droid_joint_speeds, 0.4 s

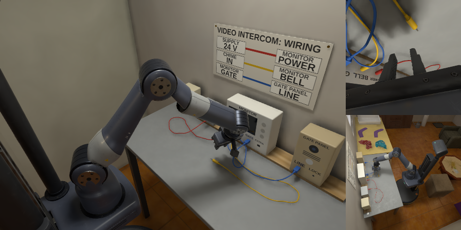R joints 26 49 75 32 63 -114, 562 -128 77, 17 45 -88, -95 33 -1, 29. Torso joints 472. Base. Camera -36 -611 768, 49 66 -56, 77 -64 -8

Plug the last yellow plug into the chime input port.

[0.08, 0.17, -0.19, -0.28, 0.40, -0.77, 0.73, 0.000, 0.000, 0.000, 0.000]
